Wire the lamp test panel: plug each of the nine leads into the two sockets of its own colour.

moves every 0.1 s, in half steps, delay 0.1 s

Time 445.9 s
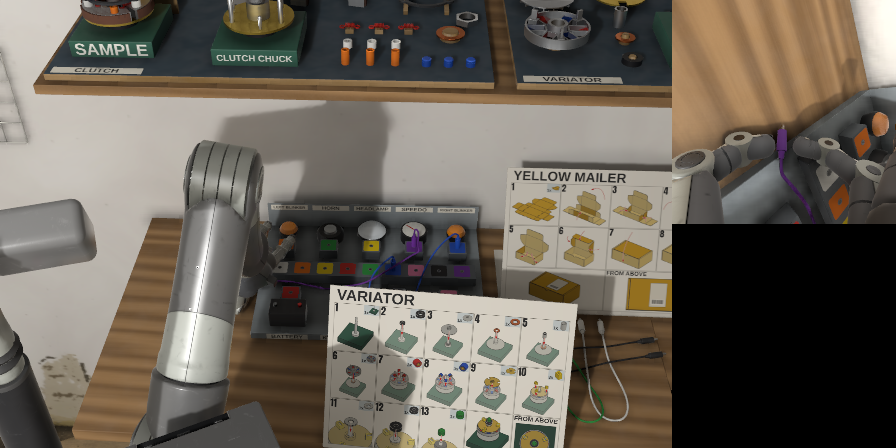C539 R448814586496583555547453575018t500478658i530625657m500520660r470622659e457674493

R499514502t500505500
Rt500504500m500495500r500503497
Rt500503501m500495500
Rt500503501m500495500
Rt500503501m500495500
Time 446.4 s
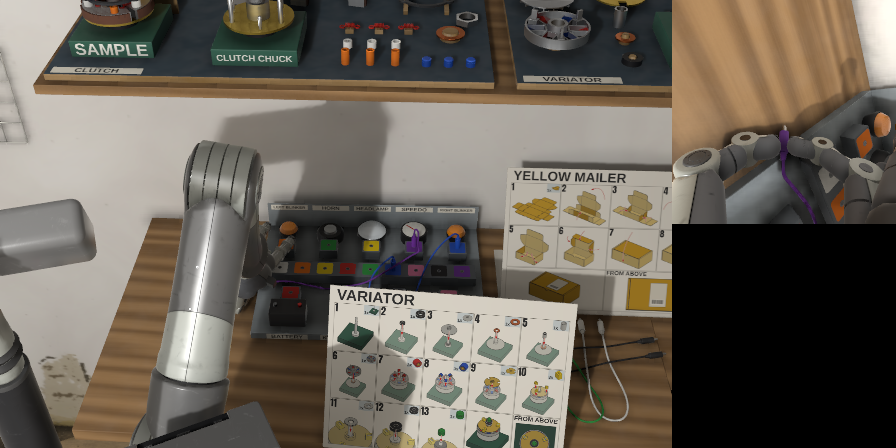C539 R448814586496583555547453575005t500485657i530625657m500513660r470621660e457675493

Rt500501499m500496498r500503497
Rt500506496i500494505m500487492r500500499
Rt500511492i500493506m500479485r500497503
Rt500513492i500493506m500477484r500494505
R502504501t500514492i500492506m500475484r500494505
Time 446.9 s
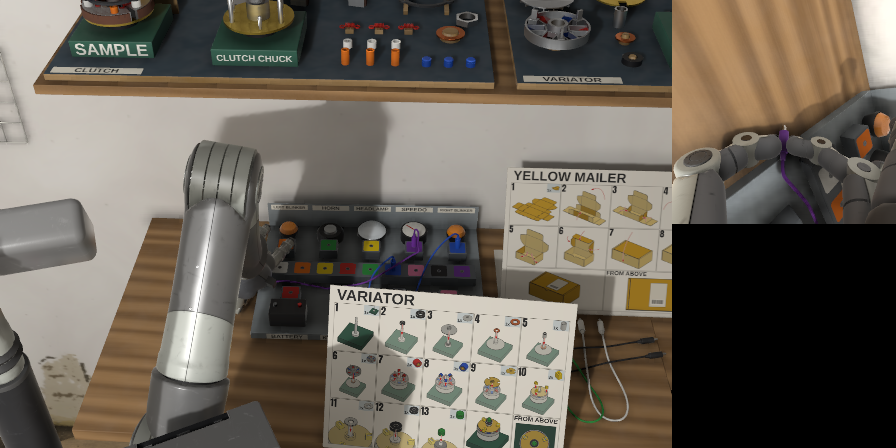C539 R448815586496583556547452574004t500485657i530620661m500513661r470617663e457675493

R502498501i500492506r500493505
R500490500i500492506m500475483r500494504
R500484500t500513492i500492505m500478484r500495503
R500480500t500510494i500492505m500483488r500494504
R498478499t500507496i500492505m500488492r500493504
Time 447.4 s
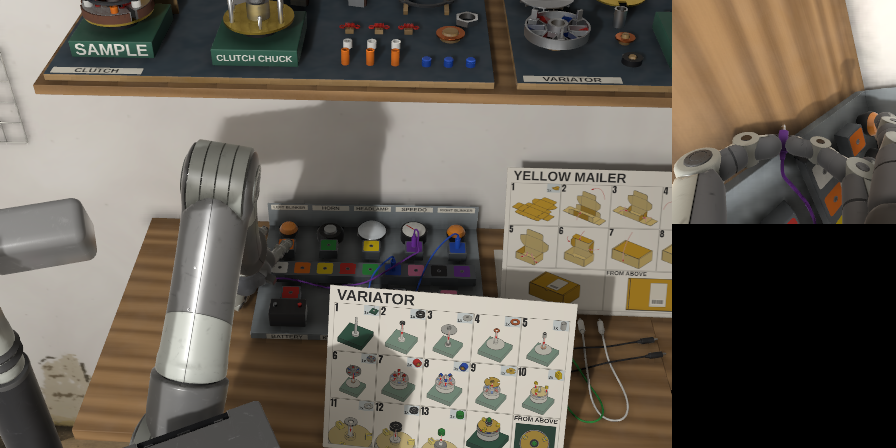C539 R448811586496583556547452574004t500485658i530607670m500512661r470608670e456673491

R498484499i500492505r500494504
Ri500493504r500497502
Ri500496502r500498501
Rr500501499
R500498500t500508496i500499500m500486491
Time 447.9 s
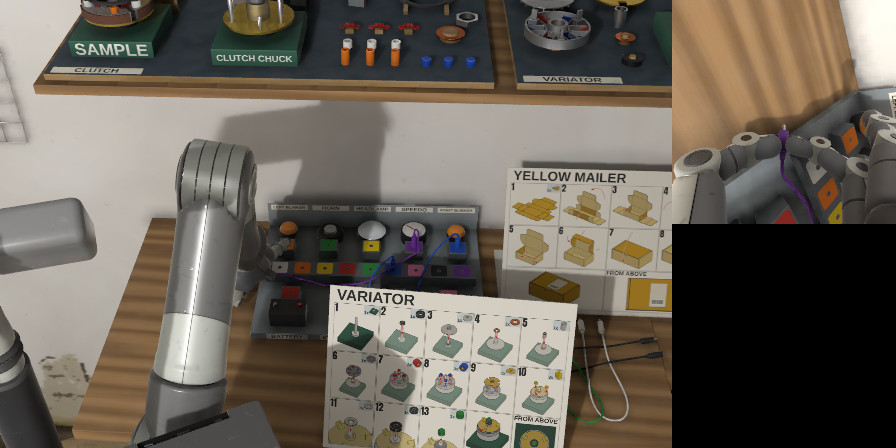C539 R448809586496583556547452574004t500485658i530599675m500512661r470602674e455671490

R502484504499498492500t500509495i500499500m500485490r500499500
R504470508497496485500i500498500
R505460509497494482500t500511493i500497501m500482487r500497502
R515458510495496481500t500513492m500478485r500496502
R528460513492498478500t500512493i500497501m500480486
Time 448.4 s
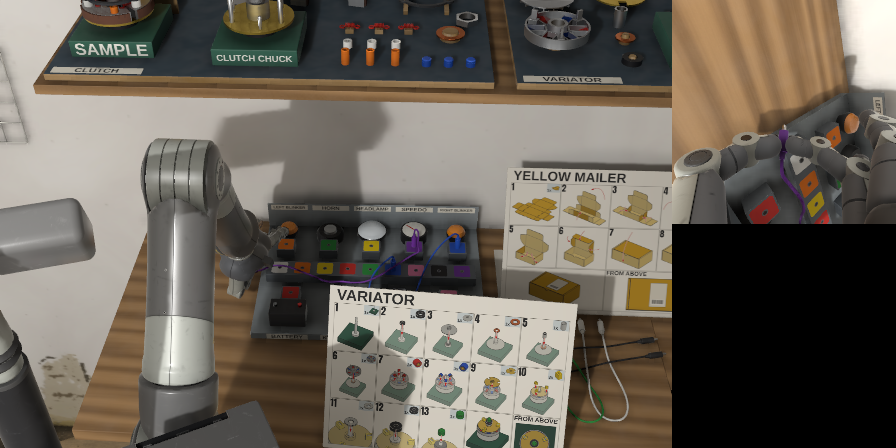C539 R449803587503584554539449577004t500485658i530596676m500512661r470601674e445669488

R534464515490498477500t500513492i500498501m500478485r500499500e427500498
R550466517487498472500t500515490i500499500m500475481r500499500e432508505
R570466518483500466500t500517489m500472479r500498500e429520515
R577466519482500465500t500519487m500470476r500497501e432528525
R585466519480500461500t500520487i500501500m500469476e439536531
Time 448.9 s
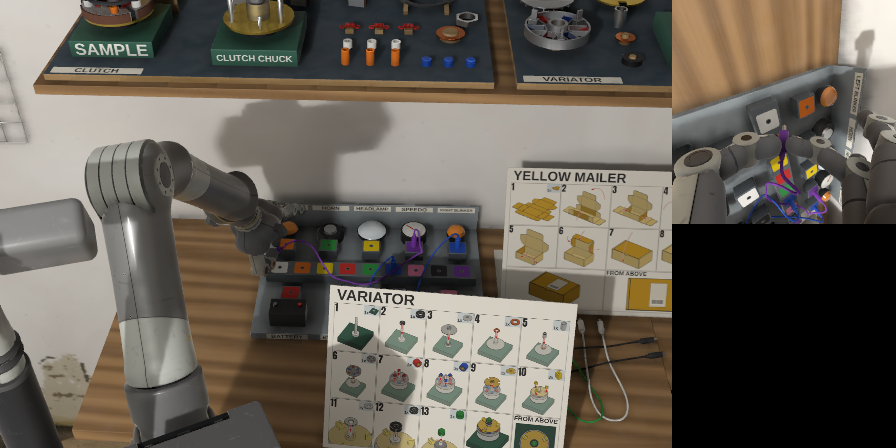C539 R466792592527586543522451584004t500485658i530594676m500512661r470596676e423671489

R590470516480500461500r500499501e456538536
R594474511479498465500e473536537
R595476507478498470500
R594478501477498471500
R594482498478496472500
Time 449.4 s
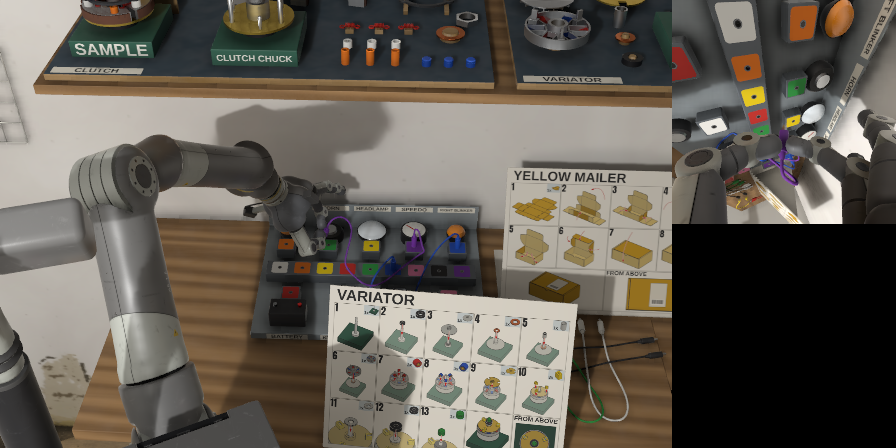C539 R490785594551581528508463592003t500485659i530595676m500512662r470595676e417678496

R595482497478496472500
R598484496480498477500
R596488495484500482500
R596494492490504487500
R597496491497508495500t500518488i500499500m500471478r500499500
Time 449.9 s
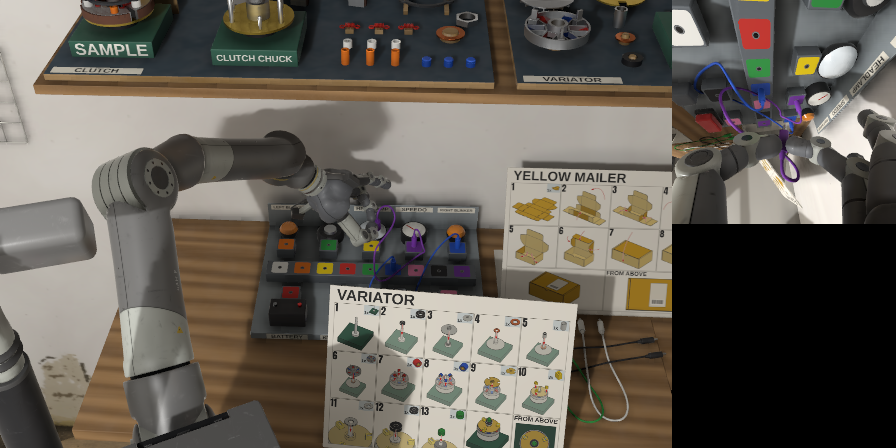C539 R519780593567573514501480598003t500485659i530595676m500512662r470595677e423689508

R598498489501508498500t500515490i500497501m500475482r500498500
R598500486501508498500t500511493i500495502m500480487r500496501
R597504485497504500500i500498501
R597506485493498502500r500499501
R593518480485486506500t500510494i500501500m500483489r500501500
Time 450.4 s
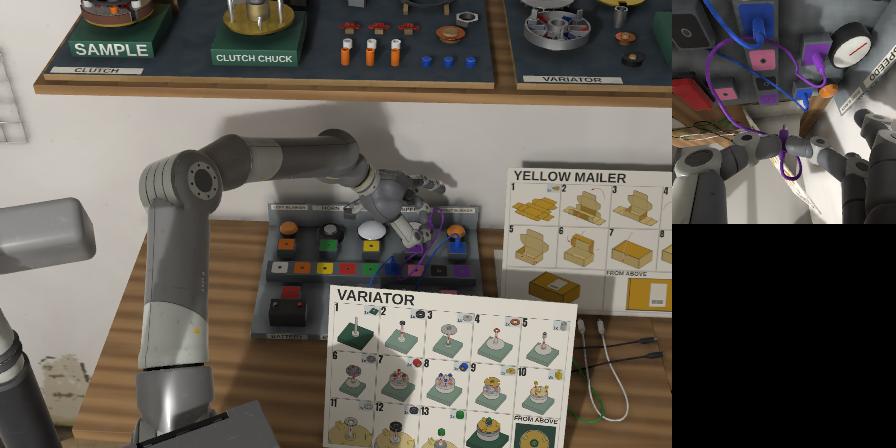C539 R544781590568573509506482598003t500485659i530591678m500512662r470591677e437693513

R580538477474470510500t500511493i500502499m500480487r500502499
R555556480476466511500t500513491i500502499m500477484r500502499
R526566490487474510500t500515490i500502499m500475482
R504562498495484506500t500517489m500472479
R497550500499492504500t500519488m500470477
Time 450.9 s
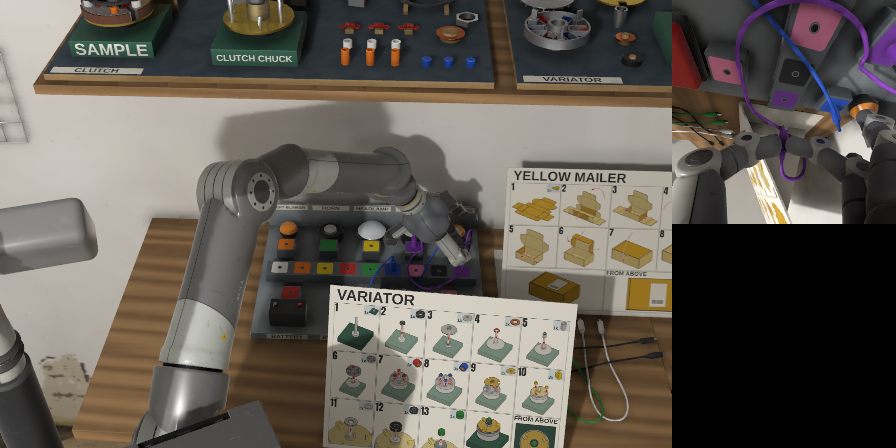C539 R559796586559580510483500599003t500485659i530594677m500512662r470594677e459697513

R500530500500496503500t500518488
R501512498t500515490i500497501m500475482r500497501
Rt500512492i500494502m500480486r500495502
R497498500502500501500t500510494i500497501m500483489r500497501
Ri500501500r500501500
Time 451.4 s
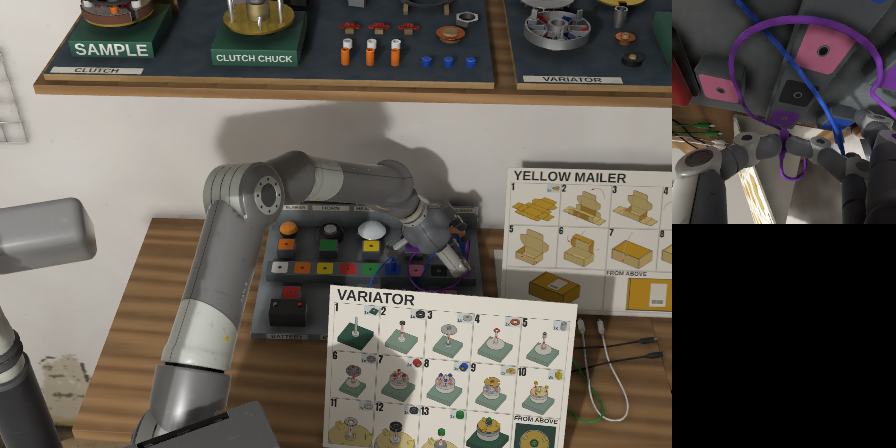C539 R559800586558581512482499598003t500485659i530590678m500512662r470590678e460698514

Ri500503499
R500504500498500499500
R500510497498500496500i500502499r500502499
R500512497
R500512497500500497500
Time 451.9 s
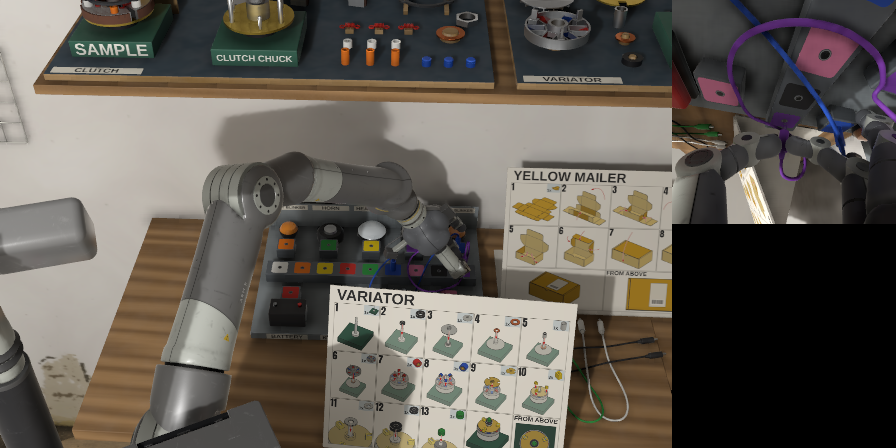C539 R559802586559580511481500598003t500485659i530593677m500512662r470593677e459699515

R500510497
hold
hold
R500500500m500483490
R502498501499502502500
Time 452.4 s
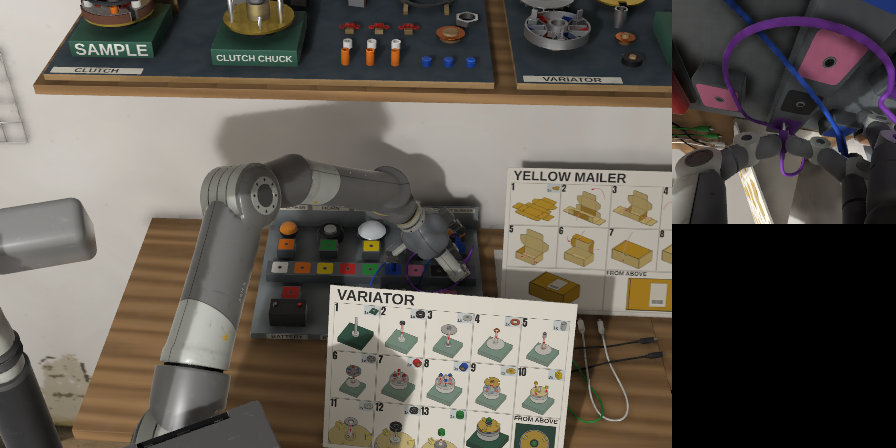C539 R559803586560580511482500598003t500485659i530594676m500512661r470594677e459700515

R511498506501504508500
R519498508502506514500i500501500
R517498504501504511500t500512493m500482489r500501500
R504500501501502506500t500511493m500483490
Rm500482489
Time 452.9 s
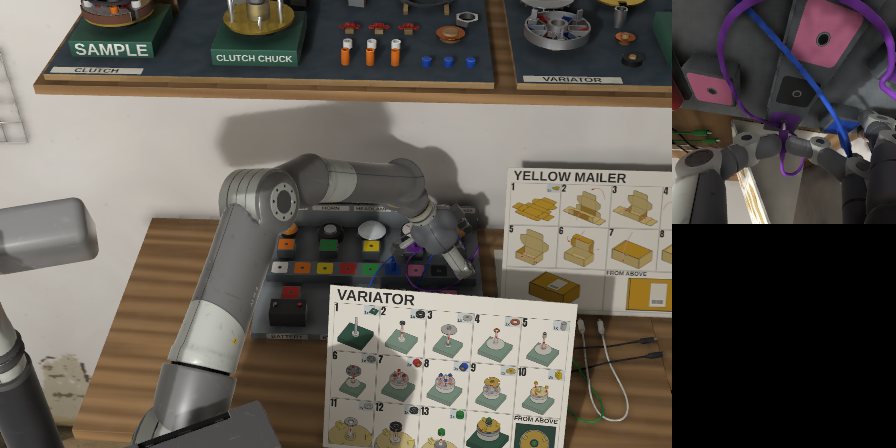C539 R562803587554584509485499599003t500485659i530595676m500512661r470595676e466701514

R500500500i500499500r500499500
Rm500483490
hold
R500500500500496500500t500513491m500479486r500501500
R501500498500488500500t500513492m500480487r500499500
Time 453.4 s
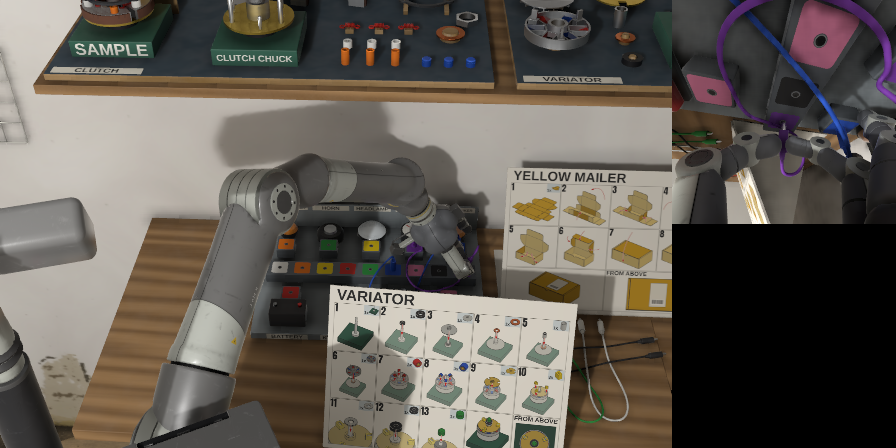C539 R562803587553584509485499599003t500485659i530594676m500512661r470594677e466701514

R503500497500488500500t500511493i500499501m500483490r500499500
R498498499500494500500m500482489r500499500
R499498502t500510494i500501500m500485491r500501500
Rt500512493i500501500m500482489
Rt500514491m500480486r500501500
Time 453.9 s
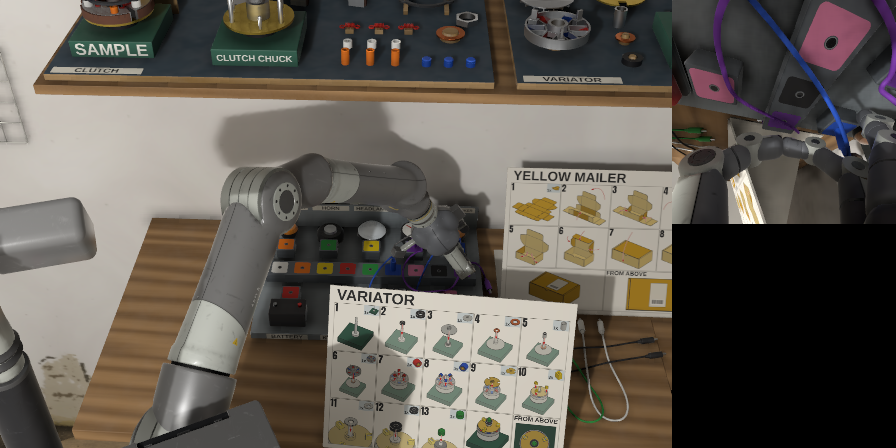C539 R562803587553584513479499598000t500489657i530594677m500506658r470594676e467699512

Rt500515490m500477484
Rt500517489m500475482
hold
Rt500514490i500497501m500478484r500495502
R500500500500498503500t500512492m500481487
R500504500502492510500t500504495i500508496m500491493r500507497
R501506498505486517500t500494499i500517491m500506499r500517491
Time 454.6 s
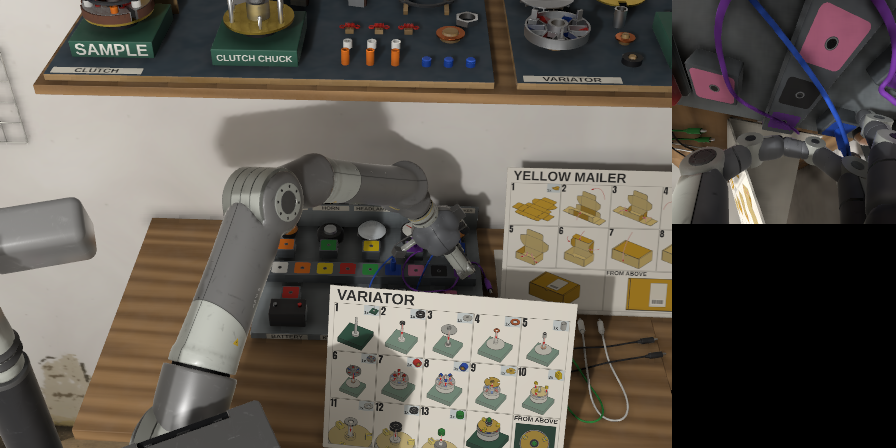C539 R562803587551585514477498597000t500489657i530593677m500506658r470591678e468699512

R501508498505482522500t500488501i500529482m500515502r500530482
R500506503508480525500t500488502m500515503
R500504503508480525500t500492502m500511503r500517488
R502504501507484521500i500507494m500504501r500508493
R500504500504490514500
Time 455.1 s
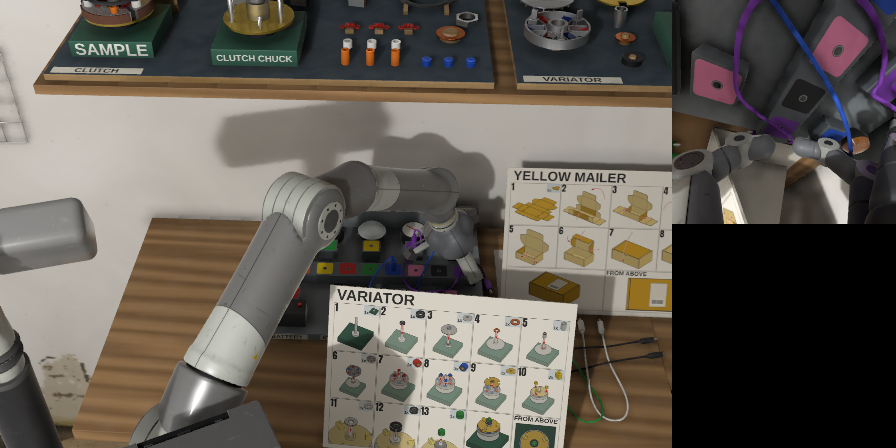C539 R562805587530592525462487592019t500478658i530622660m500520660r470622659e484696502

Rt500501500m500499500
Ri500501499r500503497
hold
Rm500499500
hold
R500498500t500501500
